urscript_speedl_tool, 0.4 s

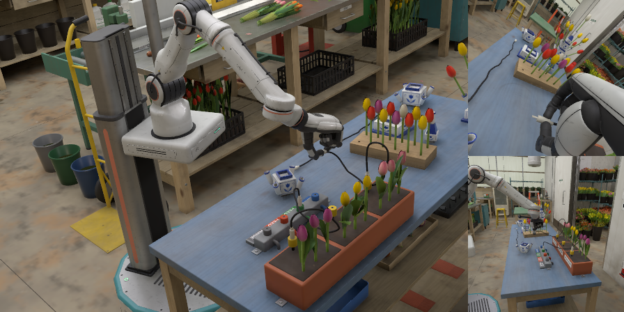R 203 867 1568, 16 98 7, 84 -17 51, 0, tips 24 52 153, 26 78 156, 9 63 89, -14 60 80, -31 60 72. Base. Camera 997, -5 47 88, 99 11 0

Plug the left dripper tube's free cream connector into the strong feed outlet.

speedl(in_tool([0.017, -0.147, -0.087, -0.33, -0.47, -0.62]), a=5)
rq_move(255)
set_thumb([0.000, 0.000, 0.000])
set_index([0.000, 0.000, 0.000])
set_middle([0.000, 0.000, 0.000])
set_ring([0.000, 0.000, 0.000])
set_little([0.000, 0.000, 0.000])
set_base([0.000, 0.000, 0.000])
